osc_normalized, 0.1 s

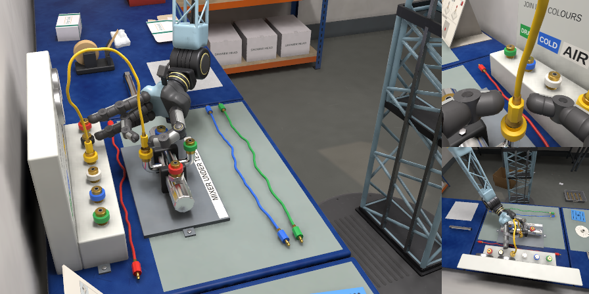R 764 -6 916, 68 68 -26, 71 -71 0, 23, tips 0 -24 158, 30 122 160, 0 22 160, -30 125 157. Base. Camera 998 957 1574, -33 -75 -57, -91 40 0

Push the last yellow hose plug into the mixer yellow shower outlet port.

[0.000, 0.000, 0.000, 0.000, 0.000, 0.000, 0.77, 0.000, 0.015, 0.000, 0.000, 0.000, 0.000, 0.000, -0.015, 0.000, 0.000, 0.000, 0.000, 0.000, 0.000, 0.000]
